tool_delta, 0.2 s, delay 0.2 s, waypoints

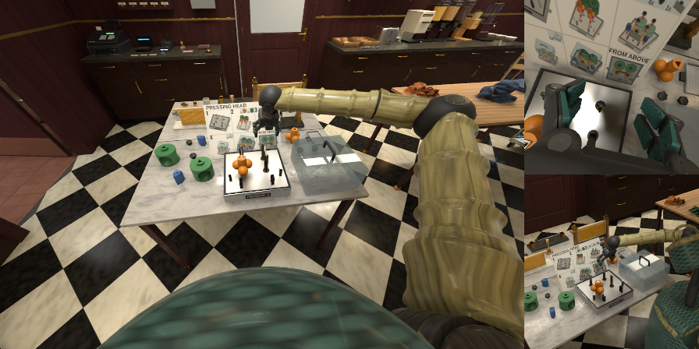R 20 472 729, -6 89 46, 99 1 11, 89. Base. Camera 698, 0 73 68, 100 0 0

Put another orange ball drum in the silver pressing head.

R564578533498502503500 B500500500
